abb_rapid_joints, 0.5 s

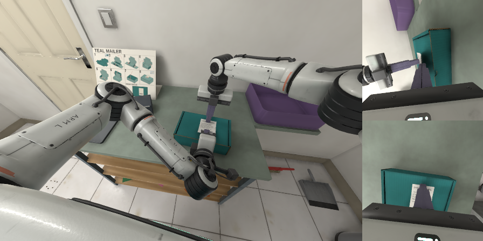R joints 97 -1 -111 51 109 -78 50, 571 -12 87, 1 0 -100, -3 -100 0, 0. L joints 81 6 -115 117 11 -103 28, 478 -11 98, 91 -3 -42, -42 1 -91, 0. Torso joints 383. Base. Head 14 47. Camera 147 19 512, 66 16 -73, 24 -97 0
T_ROB_R: MoveAbsJ [97.0,-0.6,-110.9,50.6,109.0,-78.3,49.6], vmax, fine, tool0;
T_ROB_R: g_MoveTo 0.0;
T_ROB_L: MoveAbsJ [80.8,6.2,-115.5,117.3,11.3,-103.3,28.0], vmax, fine, tool0;
T_ROB_L: g_MoveTo 0.1;
Set_torso [383.4];
Set_base [0.0,0.0,0.0];
Set_head [14.0,47.0];

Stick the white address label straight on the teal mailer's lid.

T_ROB_R: MoveAbsJ [96.6,-0.7,-111.0,50.2,108.8,-78.3,49.4], vmax, fine, tool0;
T_ROB_L: MoveAbsJ [80.9,6.2,-115.5,117.4,11.3,-103.3,28.0], vmax, fine, tool0;
T_ROB_L: g_MoveTo 12.1;
